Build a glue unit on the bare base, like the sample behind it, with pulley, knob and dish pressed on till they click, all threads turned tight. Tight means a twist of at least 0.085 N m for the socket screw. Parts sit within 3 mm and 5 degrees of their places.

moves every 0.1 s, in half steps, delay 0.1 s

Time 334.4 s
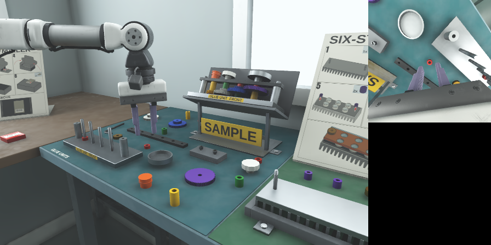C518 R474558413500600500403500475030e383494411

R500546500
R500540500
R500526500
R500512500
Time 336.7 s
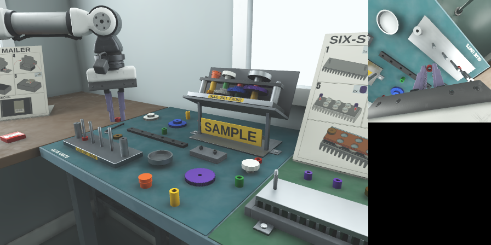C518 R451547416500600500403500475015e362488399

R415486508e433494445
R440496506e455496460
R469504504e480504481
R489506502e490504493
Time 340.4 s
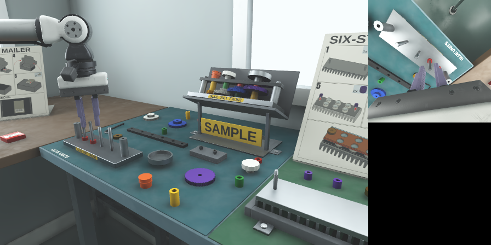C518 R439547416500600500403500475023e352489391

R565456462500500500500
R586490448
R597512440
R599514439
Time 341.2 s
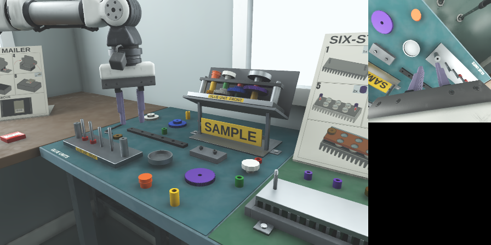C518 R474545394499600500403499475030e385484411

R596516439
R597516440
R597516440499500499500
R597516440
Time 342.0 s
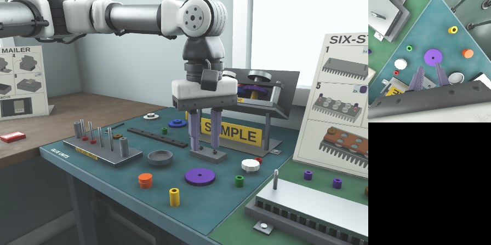C518 R513552370500600500403500475030e434486413

R565518459e576516479
R541518473e549518485
R520512489
R506508497
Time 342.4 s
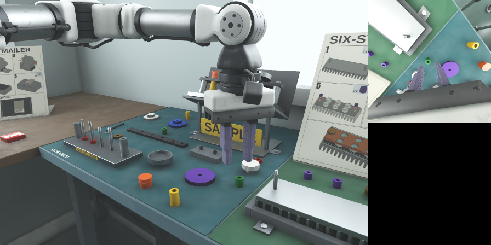C518 R523555364500600500403500475030e445489410

hold
hold
hold
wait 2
R500510500
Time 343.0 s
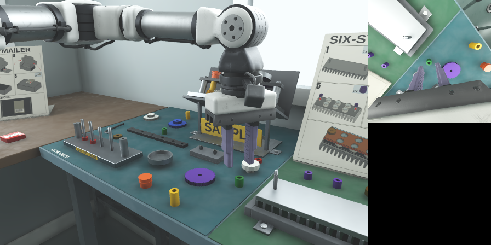C518 R523555364500600500403500475030e445490410

R501522499
R501538499
R501544499
R500540500
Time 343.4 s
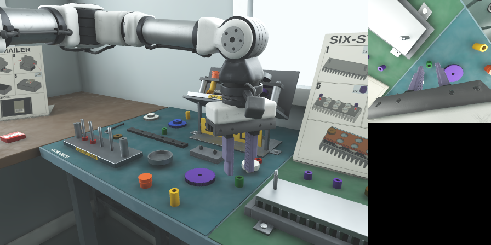C518 R523562364500600500403500475030e446493410

R500526500
R500512500
hold
R500500500
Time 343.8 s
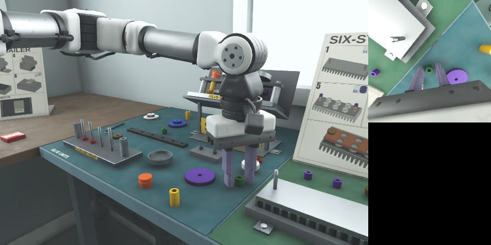C518 R523565364500600500403500475030e446495410

hold
R500500500500500500470
R500500500
hold
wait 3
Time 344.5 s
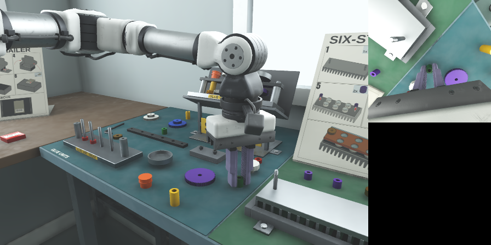C518 R523565364500600500403500475014e446495410

R500496500
R499484501
R493468504
R468456521
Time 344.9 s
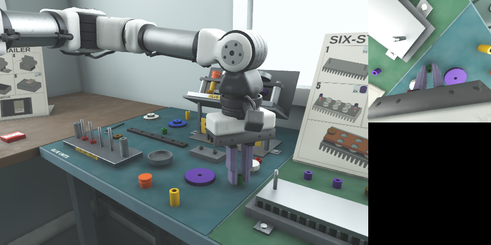C518 R523562364500600500403500475014e445493410

R441450536
R420450549
R414452552
R411456554
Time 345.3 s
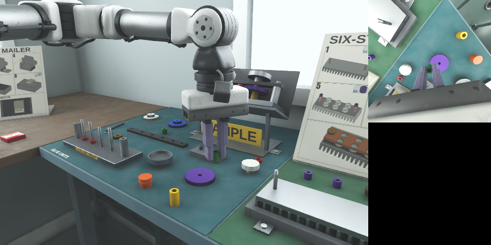C518 R508552373501600500403501475014e428487415

R410458553
R409462554e384488501
R407468556
R406476557
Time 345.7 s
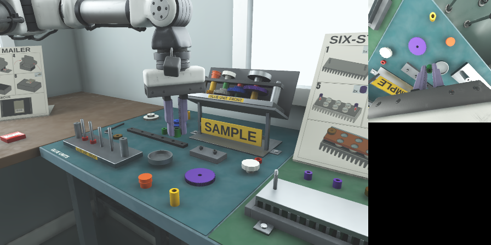C518 R490545384500600500403500475014e404484415

R404482556501500501500
R403490557
R403498557
R404504558
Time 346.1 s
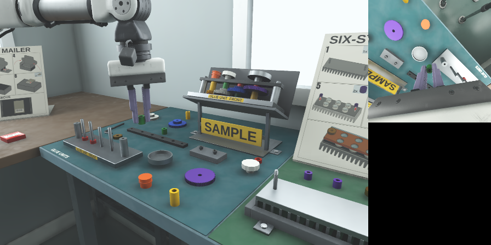C518 R470542395500600500403500475014e380483409

R404508558
R404512556
R412514552
R433516540
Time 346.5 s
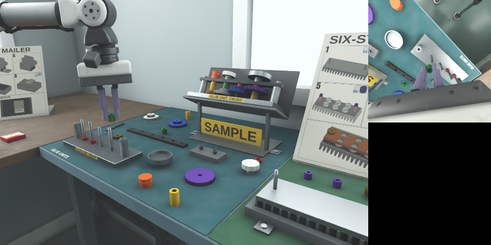C518 R451545406500600500403500475014e361486398

R458516525
R481514512
hold
R500502500
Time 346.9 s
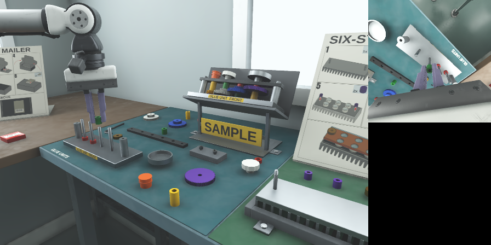C518 R446547410500600500403500475014e356487395

hold
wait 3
R500506500
R500510500
R500512500
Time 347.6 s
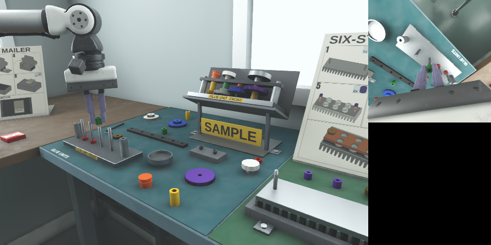C518 R446548410500600500403500475014e356487395

R500512500
R500512500
R500512500
hold
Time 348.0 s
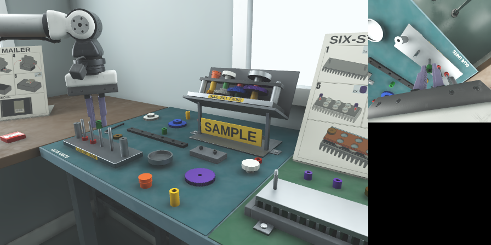C518 R446550410500600500403500475014e356489395

hold
hold
R500514500
R500528500
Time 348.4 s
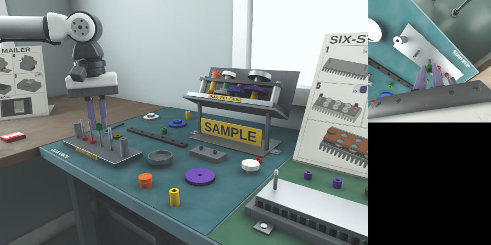C518 R446552410500600500403500475014e356489395

R501546499e503528503
R501552499e500534503
R500546500
R500528500500500500510
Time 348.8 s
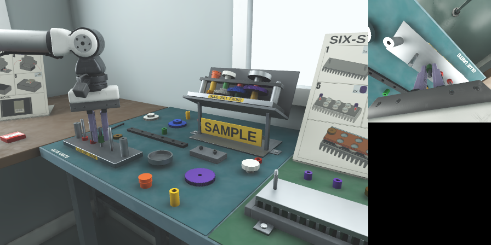C518 R446561410500600500403500475014e357495396

R500516500500500500509
hold
hold
R500496500
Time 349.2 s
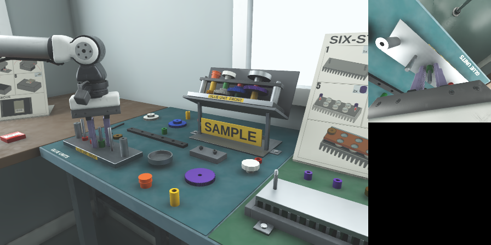C518 R446563410500600500403500475023e357496396

R500480500
R500460500
R501430499
R506410492500500500507
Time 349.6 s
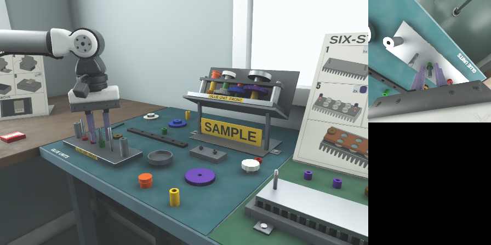C518 R446555410500600500403500475023e356491396

R528422466
R551454437
R570488416
R576506408
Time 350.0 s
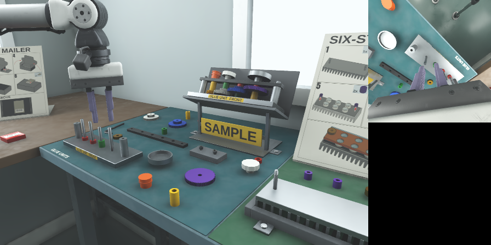C518 R454545399500600501403500475030e364485400

R577514407
R576516405
R576518405
R576518405e622508540
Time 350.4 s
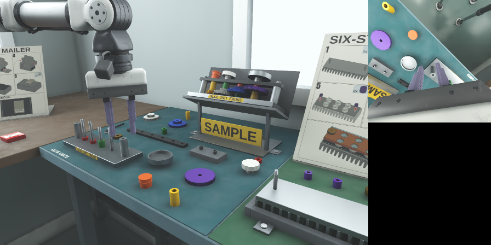C518 R470548380499600501403499475030e385484411

R577516407499500499500e632510531
R577516407e635510522
R576516408
R570518414
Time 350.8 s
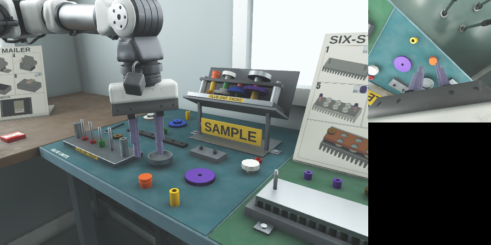C518 R485551361500600500403500475030e414485416

R552518433
R534518457
R515514481
R506508495
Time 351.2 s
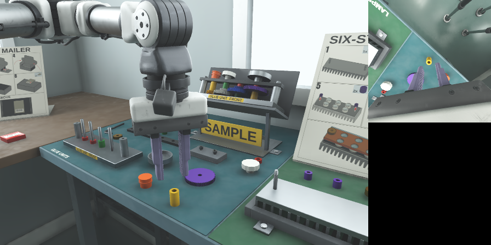C518 R493555351500600500403500475030e429487414

hold
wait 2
R500502500
hold
hold
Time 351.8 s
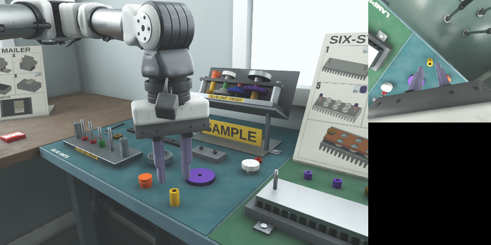C518 R493555351500600500403500475030e429487414

hold
R497508500
R497520500
R497536500
R500544500
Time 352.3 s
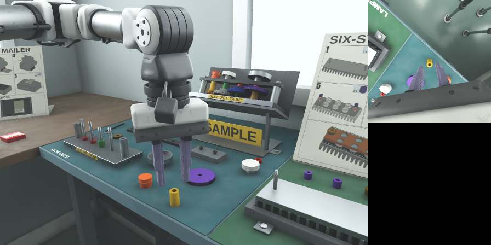C518 R493558351500600500403500475030e429489415

R500538500
R500524500
R500510500
hold
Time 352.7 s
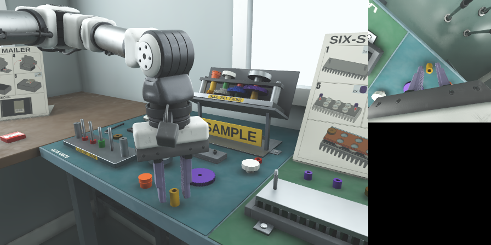C518 R493564351500600500403500475030e430492415

hold
R500500500500500500470
hold
hold
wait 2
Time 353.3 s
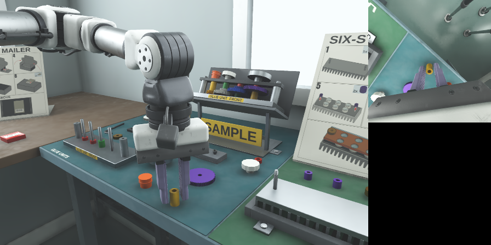C518 R493564351500600500403500475014e430492415

hold
R500498500
R499486501
R495472507
R478464529
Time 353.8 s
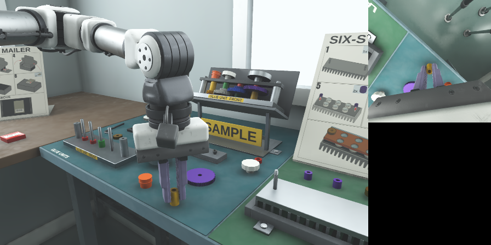C518 R493563351500600500403500475014e429490415

R458462555
R445466576e384484507
R439470581
R437472582
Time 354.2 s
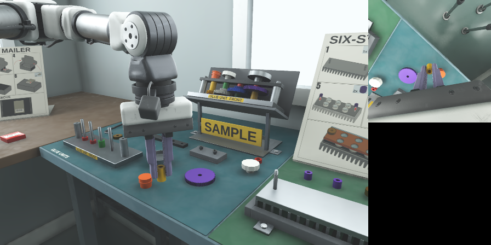C518 R484556363500600500403500475014e408486416

R436472584
R437472585
R437472585
R437472582
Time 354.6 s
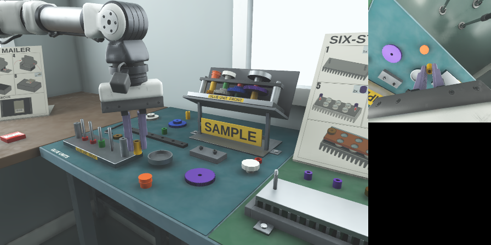C518 R472550380500600500403500475014e384483410

R437472582501500501500e410496461
R439474581e421502461
R442478576e432498462
R455488558e452498471
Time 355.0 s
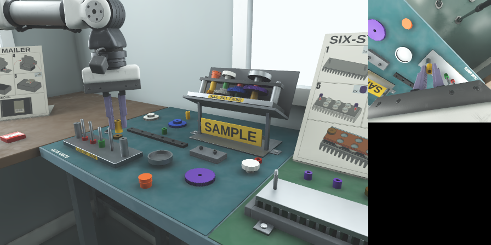C518 R459544396500600500403500475014e367483402

R472498537
R488504517
R497506506
hold
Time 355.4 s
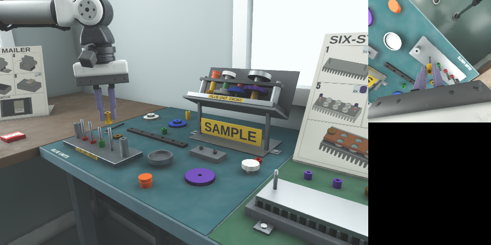C518 R454544403500600500403500475014e363483400

hold
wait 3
R499506499
R499510499
R499514499
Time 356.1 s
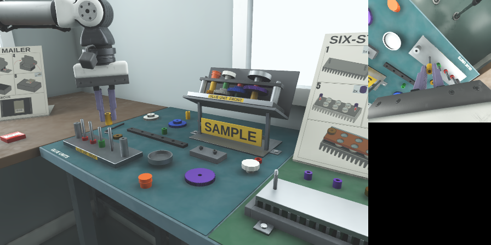C518 R454545403500600500403500475014e363484400

R500512500
R501512499
R501510499
R500508500
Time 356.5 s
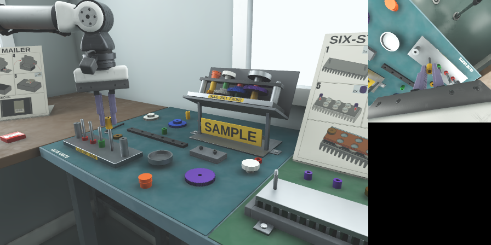C518 R454547402500600500403500475014e363485400

hold
hold
hold
R500514500
R500532500
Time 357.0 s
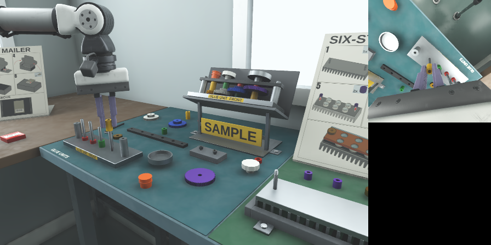C518 R454548403500600500403500475014e363485400

R501552499
R501560499
R500550500
R500534500500500500510
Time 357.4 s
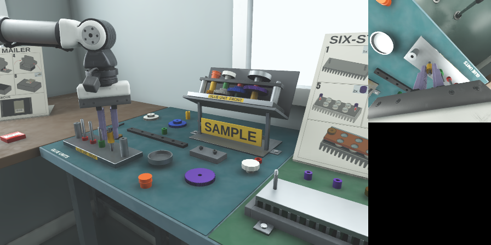C518 R454558402500600500403500475014e364491401

R500516500500500500509
hold
R500502500
R500498500
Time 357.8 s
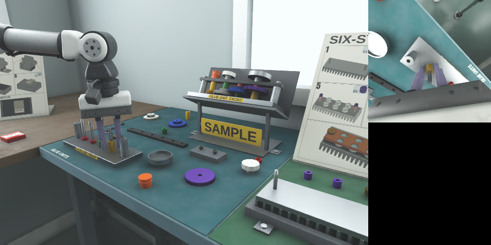C518 R454561403500600500403500475024e364492401

R500484500
R500464500
R500434500
R500416506
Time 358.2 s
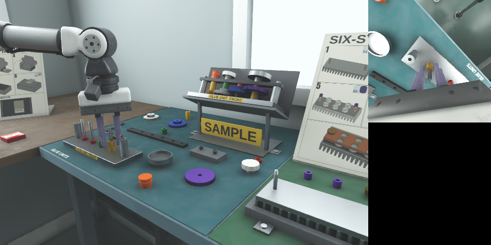C518 R454557402500600500403500475023e364488401

R494424532
R489454562500500500516e495488494
R487498586
R486532597
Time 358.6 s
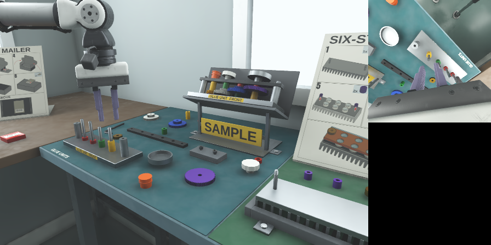C518 R453544411500600500403500475023e363484400

R486548600
R486548594
R489542570
R494532544
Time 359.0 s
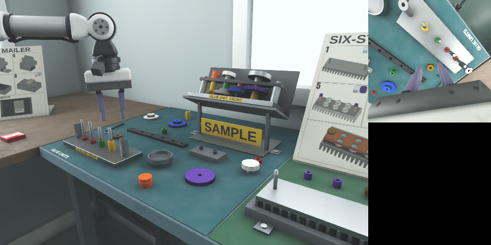C518 R450552430500600500403500475039e365490401

R498520518
R500510506
hold
R500502500
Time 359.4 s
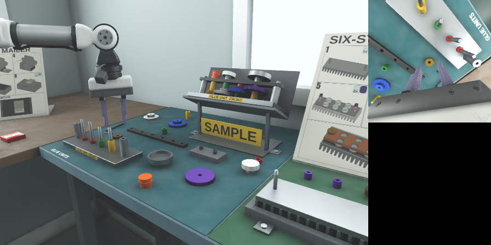C518 R450556434500600500403500475039e365491402

hold
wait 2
R500510500
R501522501
R501538501
